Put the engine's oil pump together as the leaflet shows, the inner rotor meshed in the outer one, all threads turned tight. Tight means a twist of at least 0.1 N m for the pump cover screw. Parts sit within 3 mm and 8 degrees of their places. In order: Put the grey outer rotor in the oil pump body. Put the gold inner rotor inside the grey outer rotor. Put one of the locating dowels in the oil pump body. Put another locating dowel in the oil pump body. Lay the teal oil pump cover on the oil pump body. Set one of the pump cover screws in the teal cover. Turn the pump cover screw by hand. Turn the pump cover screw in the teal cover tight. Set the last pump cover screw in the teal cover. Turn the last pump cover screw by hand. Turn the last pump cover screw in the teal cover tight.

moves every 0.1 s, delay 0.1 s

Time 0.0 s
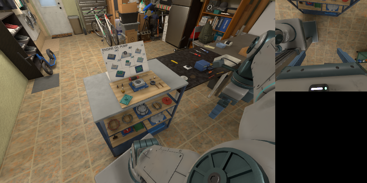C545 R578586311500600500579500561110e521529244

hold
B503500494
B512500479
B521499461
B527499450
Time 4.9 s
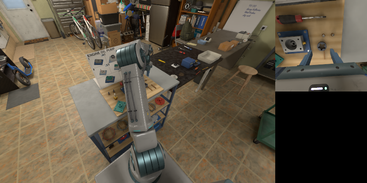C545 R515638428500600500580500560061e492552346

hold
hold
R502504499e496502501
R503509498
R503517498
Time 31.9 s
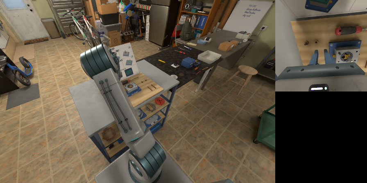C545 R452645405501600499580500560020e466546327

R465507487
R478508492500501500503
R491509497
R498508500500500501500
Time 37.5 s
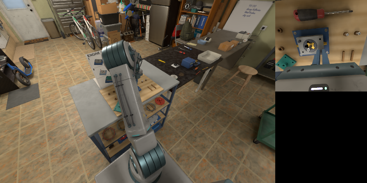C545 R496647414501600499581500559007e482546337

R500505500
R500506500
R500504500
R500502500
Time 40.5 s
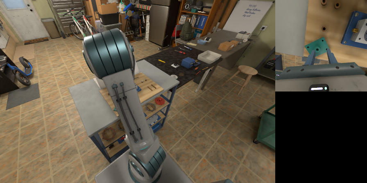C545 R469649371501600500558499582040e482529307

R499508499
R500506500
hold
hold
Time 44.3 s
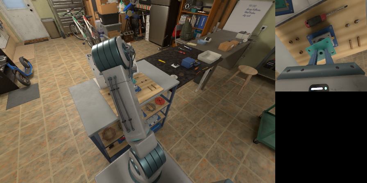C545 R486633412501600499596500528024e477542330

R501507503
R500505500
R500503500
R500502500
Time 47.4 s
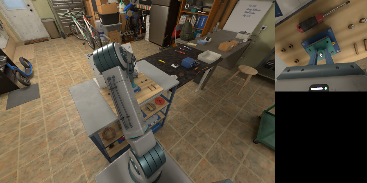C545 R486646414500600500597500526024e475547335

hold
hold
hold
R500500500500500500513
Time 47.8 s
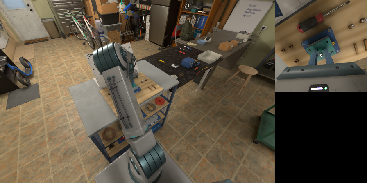C545 R486646414500600500597500526024e475547335

hold
hold
hold
R500498500
R500490500
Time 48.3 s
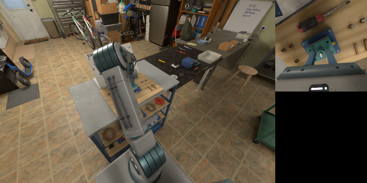C545 R486646413500600500597500526037e476547335

R501482500500498500500
R505478503500490500500
R511480510500480500500
R521487522500471500500
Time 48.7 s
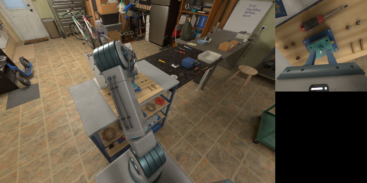C545 R487639415500600500593500536037e479544334

R529496531500465500497
R533507534499463500500
R533514534500462499496
R531519532501462500500
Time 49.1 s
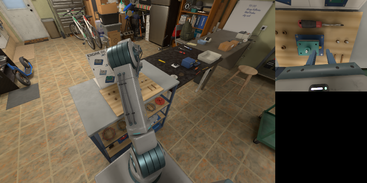C545 R500639427500600499563501577030e489552346

R528522529501464500496
R521522522500469500500
R513520514500477500496
R506515506501488500500
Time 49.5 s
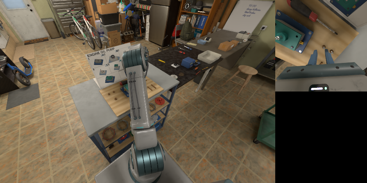C545 R510648438500600499518501598022e498562356

R502510502501496500500
R500506500
R499504500
hold
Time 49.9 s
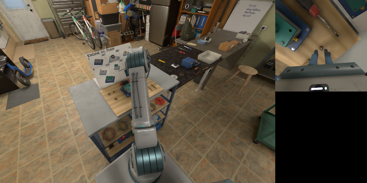C545 R511652439500600499511501599022e498563357

hold
hold
R501503500
R501507500
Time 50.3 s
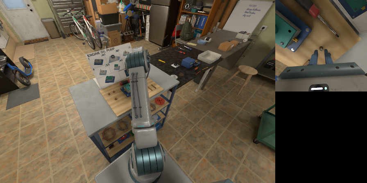C545 R511653439500600500512500599022e498563357

R500509500e496504502
R499508500
R499507500
R500505500
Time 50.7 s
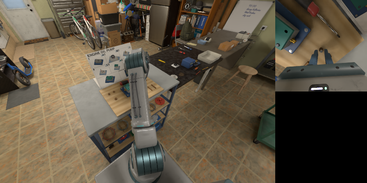C545 R511657439500600499512501599022e497564358

hold
R500501500
R500500500500500500478
R500500500
hold
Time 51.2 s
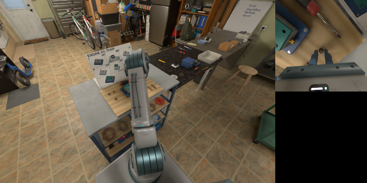C545 R511657439500600499512501599010e497565358

hold
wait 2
R500492500
R499484499500498500500
R494482494500488500500
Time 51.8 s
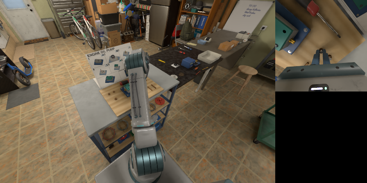C545 R511655439500600500511500599010e497563357

R486484489500477500500
R477481483500466500500
R471478478499458500500
R468478475499455500500
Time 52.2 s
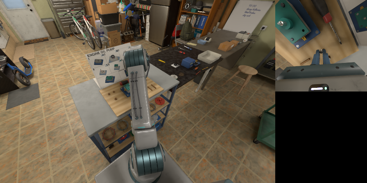C545 R504647434500600500472500596010e497554350

R468481476500456500500
R474486480500462500500
R481492484499471500500
R490500491499484500500
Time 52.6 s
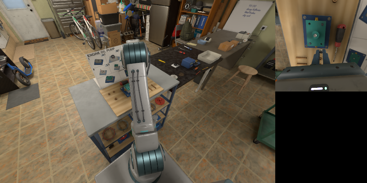C545 R492640424500600499422501563010e496546342

R496506498
R499507500500499500500
R500504501
R501501500
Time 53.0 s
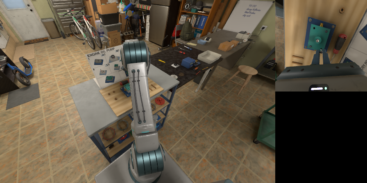C545 R490642423500600499416501555010e496547342

hold
hold
R500500500
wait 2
R500501500
R499503500
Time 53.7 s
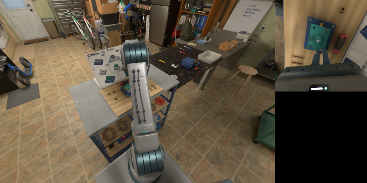C545 R490642423500600499416501555010e496547342

R499504500
R500504500
R500504500e496501501
R500505501
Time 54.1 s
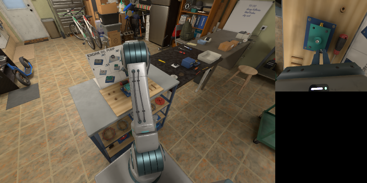C545 R490644423500600499416501555010e495547343

R499505501
R500505500
R500506499
R500506500
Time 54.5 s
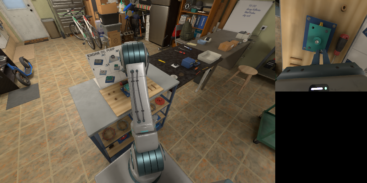C545 R489646423500600499416501555010e495548344

hold
R500500500500500500500
hold
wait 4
R500500500500501500500
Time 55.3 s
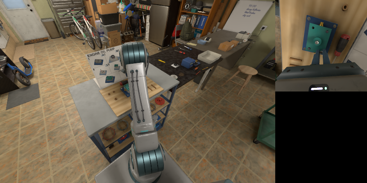C545 R490647423501600499416501555010e495548344

R499500500501514501500
R499500501501533501500
R499500501501545500500
R499501501501548500500
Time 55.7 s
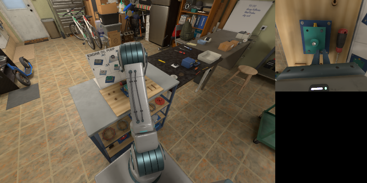C545 R490647423500600499446501584010e492548344

R500501500501548500500
R500500500501548500500
R500500500500547500500
R500501500500547501500
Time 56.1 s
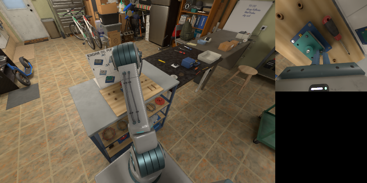C545 R490647423501600500514500599010e487549343

R499500500500548500500
R499500500500548500500
R499501500500547500500
R499501500500547500500
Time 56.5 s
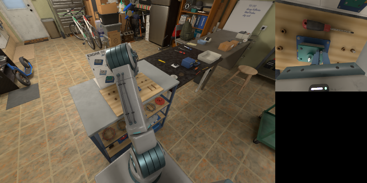C545 R490647423501600500576499565010e482551342

R499501500500548500500
R499501499500548500500
R499501499500548500500
R499501499500548500500
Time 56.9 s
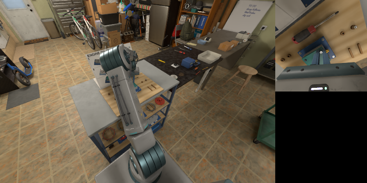C545 R490647423501600499600499499010e476553342

R499501499500547500500
R499501499500547500500
R499500499500548500500
R499500499500548500500
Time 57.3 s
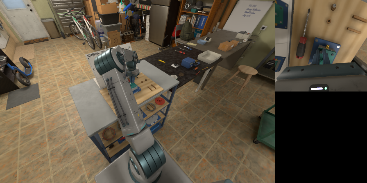C545 R490647423501600499575498433010e471556342

R498500499500548500500
R498500499500548500500
R498501499500547500500
R498501499500547501500
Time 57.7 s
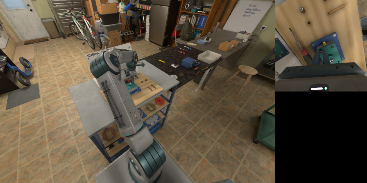C545 R490647423501600499512499401010e466559342

R498501499500548501500
R498501499499548500500
R498501499499547500500
R498501499500547500500
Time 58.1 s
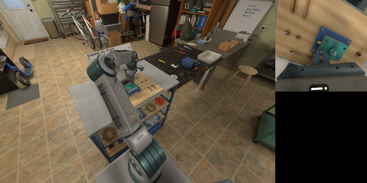C545 R490647423501600499444499417010e462563342

R498501499500548500500
R498501499500548500500
R498501499500548500500
R498501499499548501500
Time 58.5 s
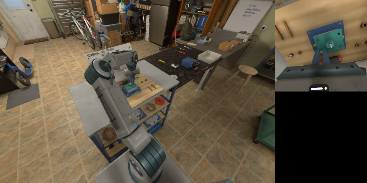C545 R490647423501600500403501475010e457567343

R497501499499537501500
R497501499500517500500
R497501499500504500500
hold
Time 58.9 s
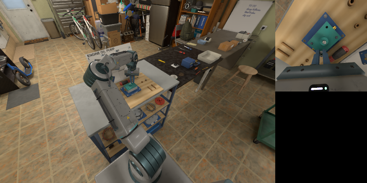C545 R490647423501600500400501508010e455569343

hold
R500500500500500500500
hold
hold
R499500500
R500500500500500500500
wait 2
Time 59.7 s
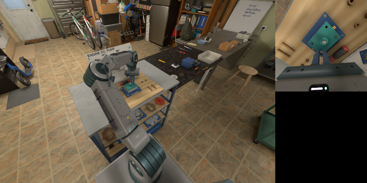C545 R490647423501600500400501509010e456569343

hold
R500500500500500500510
R500500500500500500509
hold
hold
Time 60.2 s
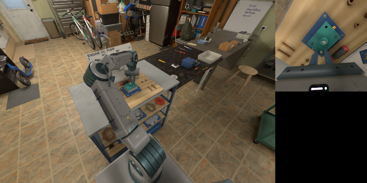C545 R490647423501600500400501509019e456569343

R500500500500493501500
R499501499499472501500
R498501499499452501500
R499500500500443501500
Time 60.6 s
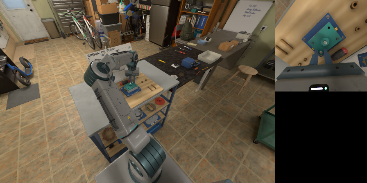C545 R490647423500600499402500481019e459566343

R500499500501441500500e511488499
R500499500501441500500
R500500500500442500500
R501500500500442500500
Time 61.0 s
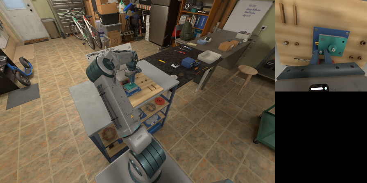C545 R490647423501600499452499413019e464561342

R501500500500441500500
R500499500500441500500
R500499500500442500500e514491500
R500500500500442500500
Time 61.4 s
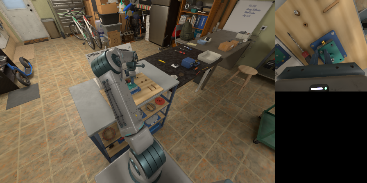C545 R490647423501600499537499407019e471556342

R500500500500441500500
R501500500499441500500
R501499500499442500500
R500500500500442500500
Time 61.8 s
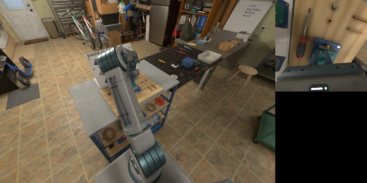C545 R490647423502600499595498469019e478552342

R500500500500442500500e514494500
R500500500500442500500
R500499501500441500500
R501499500500441500500
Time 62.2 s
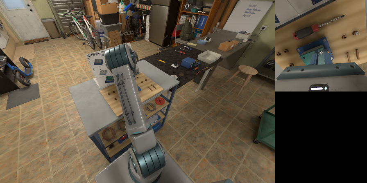C545 R490647423501600500585499553019e485550342

R500500500499442500500
R500500500499442500500
R500500501500442500500
R501500500500442500500
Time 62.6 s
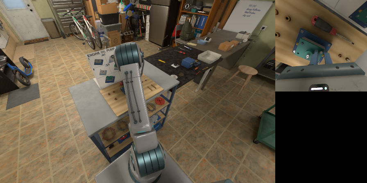C545 R490647423501600500513500599019e493548343

R500500500500441500500e513499502
R500500500500441500500
R500500500500446500500
R501500500500464500500
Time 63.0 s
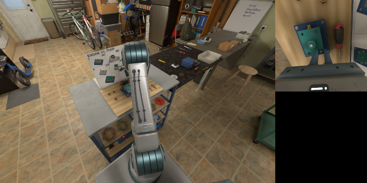C545 R490647423500600500433500574019e499548344

R500500500500483500500
R499500499500494500500
hold
hold
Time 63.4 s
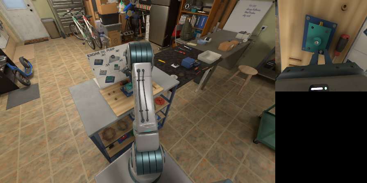C545 R490647423500600500416500555019e501548344

hold
hold
R501500499500500500481
hold
hold
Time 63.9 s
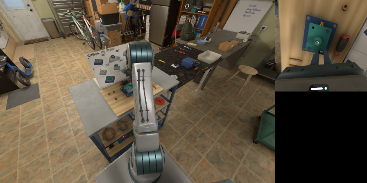C545 R490647423500600500416500555010e501548344

hold
R500500499499505500500
R500500499500525500500
R500500499500547500500
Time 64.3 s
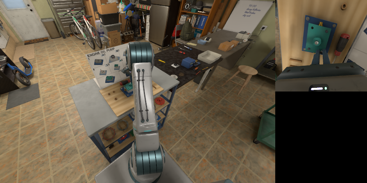C545 R490647423500600500426500567010e499548344

R500500500500557500500
R500500500500559500500
R500499500500559500500
R500499500500559500500
